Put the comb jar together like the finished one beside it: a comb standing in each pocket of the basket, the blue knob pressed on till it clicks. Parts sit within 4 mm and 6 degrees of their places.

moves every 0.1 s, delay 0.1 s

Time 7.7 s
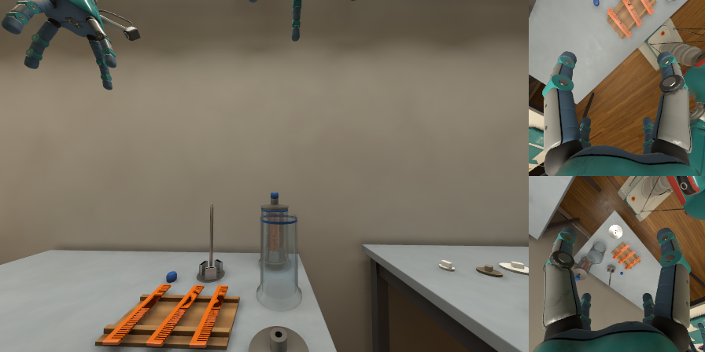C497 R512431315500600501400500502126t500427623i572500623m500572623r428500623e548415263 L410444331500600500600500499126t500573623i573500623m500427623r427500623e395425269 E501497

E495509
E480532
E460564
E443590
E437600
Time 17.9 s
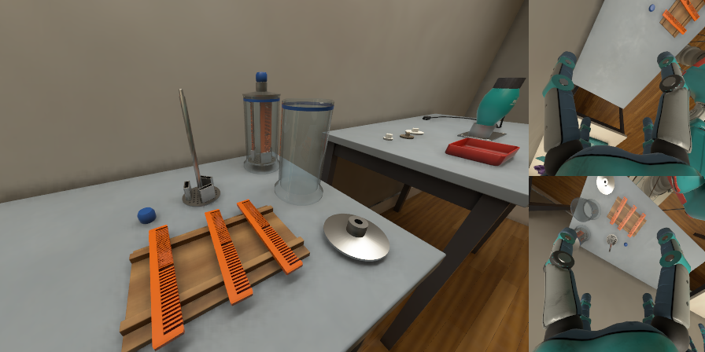C528 R485420313500600502405500470126t500427623i572500623m500572623r428500623e536404276 L383433295500600500595500531126t500573623i573500623m500427623r427500623e389415233 E482528

hold
hold
hold
hold
hold
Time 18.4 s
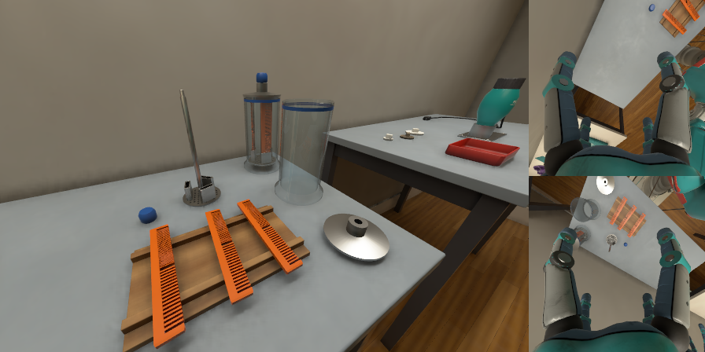C528 R485421314500600502405500470126t500427623i572500623m500572623r428500623e536404276 L383434296500600500595500531126t500573623i573500623m500427623r427500623e389415233 E482528

hold
hold
R499504501t500508500i492500500m500492500r508500500 L505503495t500492500i491500500m500509500r509500500 B500500500
R497511503t500512500i488500500m500488500r512500500e506501507 L511508492t500488500i488500500m500512500r512500500
R494520506500498500500t500511500i489500500m500489500r511500500e509503513 L518514487500498500500t500489500i489500500m500511500r511500500
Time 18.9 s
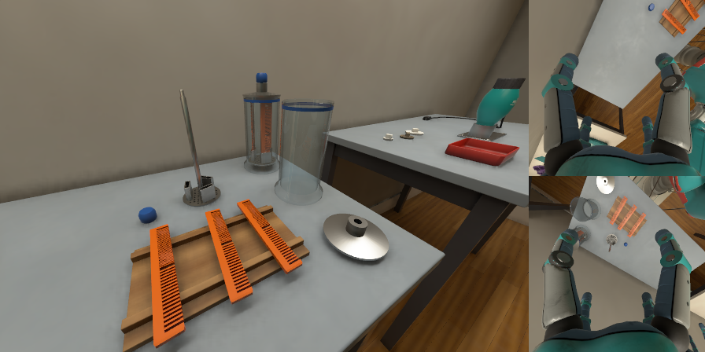C528 R484422314500600502405500470122t500432624i567500624m500567624r433500624e536404276 L384435295500600500595500531122t500568624i567500624m500433624r433500624e388415232 E482528

R491529510500494500500t500508499i490500499m500490499r510500499e509506517 L525521483500496500500t500492499i489500499m500511499r510500499
R488539513500490500500t500506500i490500500m500490500r510500500e508510525 L532528477500494500500t500494500i489500500m500511500r511500500
R485545515500486500500t500505500i489500500m500489500r511500500e505515527 L538534473500493500500t500495500i489500500m500511500r511500500
R484549517500483500500t500506500i488500500m500488500r512500500e500517524 L541537471500491500500t500494500i488500500m500512500r512500500
R484552518500481500500t500507500i489500500m500489500r511500500e495519521 L542537470500490499500t500493500i488500500m500512500r512500500
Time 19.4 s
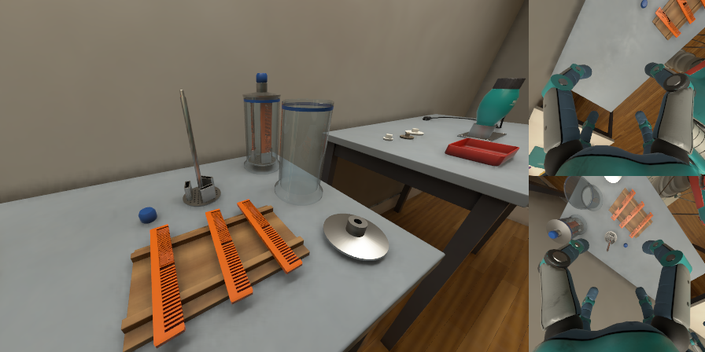C528 R477445322500600501413501450089t500446623i549500623m500549623r451500623e539411289 L402452282499600500591501542089t500554623i548500623m500452623r451500623e380417216 E482528

R483552518500479500500t500508500i489500500m500489500r511500500e492522521 L542537471500489499500t500492500i495500500m500505500r505500500
R483552518500479500500t500508500i488500500m500488500r512500500e489524520 L542538473500488500500t500492500i495500500m500505500r505500500
R483552518500480500500t500508500i488500500m500488500r512500500e487527519 L544540477500487500500t500491500r504500500
R485552517500481500500t500509500i487500500m500487500r513500500e486528517 L544542483500487499500t500502500r502500500
R486549516500483500500t500512500i489500500m500489500r511500500e486529515 L544542491499487499500t500491498i482500496m500518496r518500496
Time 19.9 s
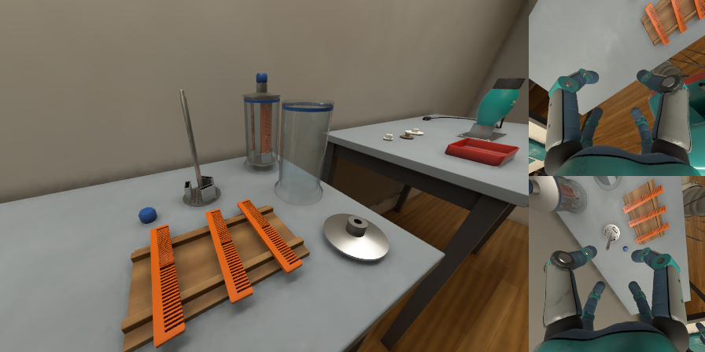C528 R469472331500600500436500424063t500457623i533500624m500533624r467500624e535421298 L423472271499600500580500559070t500543623i541500623m500459623r460500623e379416213 E482528

R487544515500486500500t500512500i494500500m500494500r506500500e486528512 L545543498499486500500t500496500i499500500m500501500r501500500
R490537511500490500500t500512500i496500500m500496500r504500500e488524509 L545543506500486500500t500488498i487500497m500513497r513500497
R493529508500494500500t500505498i491500497m500491497r509500497e492518505 L543542513500486499500t500500501i507500501m500493501r493500501
R496519504500497500500t500516493i475500488m500475488r525500488 L541541520500486499500
R499510501t500504499i495500498m500495498r505500498 L539539527501487499500t500504501
